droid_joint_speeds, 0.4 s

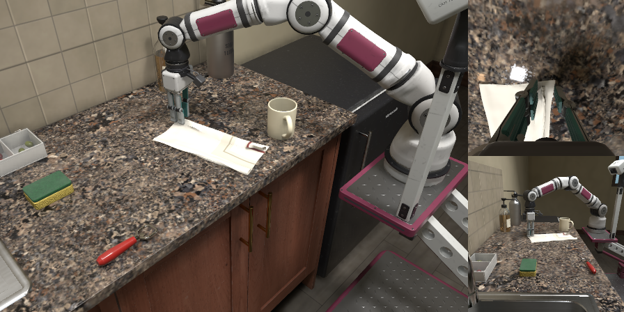R joints -28 51 8 58 -7 70 19, 880 352 26, 1 0 -100, 27 -96 0, 30. Torso joints 350. Camera 15 989 669, 57 -56 -60, -71 -71 -1

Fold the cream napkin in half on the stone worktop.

[-0.01, 0.04, -0.01, -0.06, 0.00, 0.02, 0.03, 0.74, 0.000]
